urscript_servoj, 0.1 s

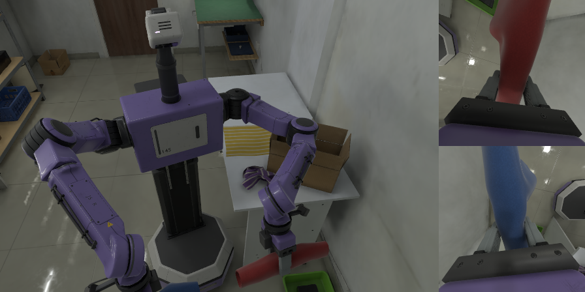R joints 138 23 29 79 119 71 90, 625 -239 358, 21 2 -98, -97 -8 -21, 50. L joints 94 28 97 79 45 106 106, 631 112 338, 31 -1 -95, 95 -3 31, 50. Torso joints 798. Base. Camera 904 -171 1102, -68 28 -68, 39 92 -1
servoj([2.4007, 0.4093, 0.4991, 1.3811, 2.0714, 1.2308, 1.5678]) # right
rq_move(120) # right
servoj([1.6361, 0.4846, 1.6884, 1.3828, 0.7824, 1.8431, 1.8435]) # left
rq_move(120) # left
set_torso([0.798])
set_base([0.000, 0.000, 0.0000])

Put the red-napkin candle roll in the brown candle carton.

servoj([2.4048, 0.4090, 0.4991, 1.3849, 2.0707, 1.2310, 1.5701]) # right
rq_move(147) # right
servoj([1.6373, 0.4882, 1.6891, 1.3880, 0.7823, 1.8443, 1.8447]) # left
rq_move(147) # left
set_base([0.000, 0.000, 0.0061])
